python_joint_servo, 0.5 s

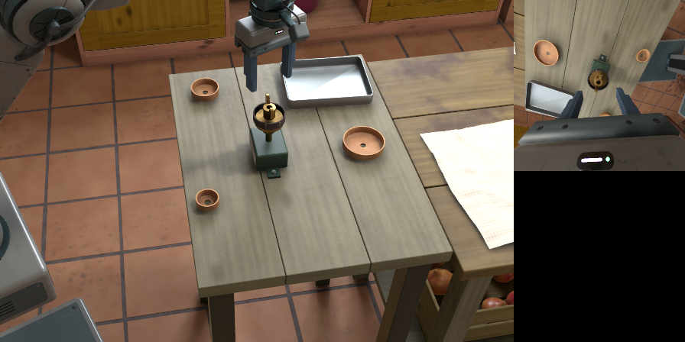R joints 26 33 28 74 -15 77 90, 625 -87 195, -1 -1 -100, -100 -2 1, 62. Torso joints 453. Camera 126 -851 934, 36 58 -73, 85 -52 1
arm.servo_j([0.452, 0.571, 0.484, 1.298, -0.267, 1.344, 1.577])
arm.gripper.move(0.062)
torso.move(0.453)

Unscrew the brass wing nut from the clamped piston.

arm.servo_j([0.451, 0.595, 0.472, 1.359, -0.272, 1.259, 1.574])
arm.gripper.move(0.057)
